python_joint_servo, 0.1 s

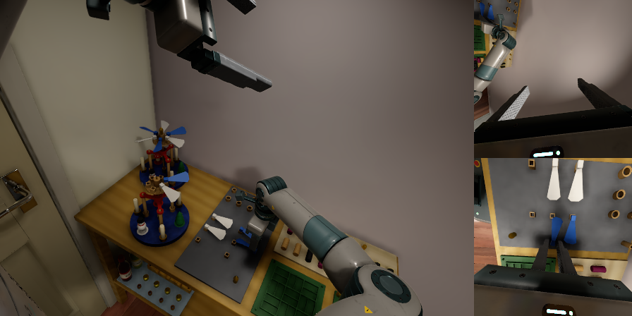R joints 78 24 -95 89 -101 80 -30, 633 -98 864, 0 0 -100, 99 11 0, 22. L joints 135 18 -76 117 77 -94 46, 518 -40 1504, 87 -20 -44, 46 64 61, 128. Torso joints 765. Base. Camera 163 -259 1610, 66 40 -63, 60 -79 12
right.servo_j([1.357, 0.425, -1.659, 1.546, -1.766, 1.388, -0.529])
right.gripper.move(0.022)
left.servo_j([2.360, 0.311, -1.321, 2.041, 1.343, -1.635, 0.808])
left.gripper.move(0.128)
torso.move(0.765)
base.move(0.000, 0.000, 0.000)

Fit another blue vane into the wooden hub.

right.servo_j([1.352, 0.421, -1.661, 1.539, -1.769, 1.383, -0.531])
right.gripper.move(0.025)
